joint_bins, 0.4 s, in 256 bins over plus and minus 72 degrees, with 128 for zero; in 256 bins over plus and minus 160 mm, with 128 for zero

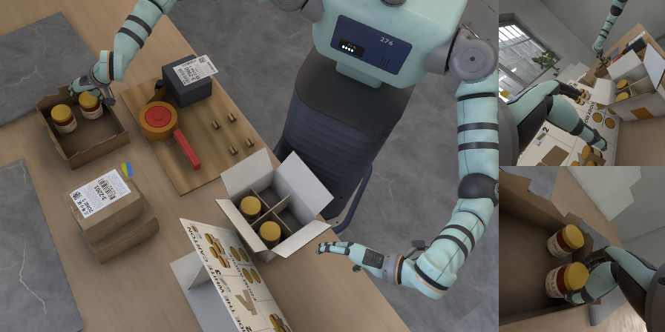R joints 22 77 -26 77 66 -83 100, 436 -655 76, -13 -5 -99, 38 -92 0, 48, tips 13 9 105, 18 70 105, 3 69 105. L joints 60 40 -22 65 135 -94 -36, 594 149 237, 4 -42 -91, -10 90 -42, 81, tips 13 10 103, 18 -89 104, 3 -89 105. Torso joints 237. Base. Camera 1031 52 1282, -46 -15 -88, -45 89 8

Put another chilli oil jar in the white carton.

128 131 130 131 131 125 129 96 129 142 122 128 117 125 128 122 127 128 128 128 128 128 128 128 255 128 128 128 128 128 128 128 128 128 128 128 128 128
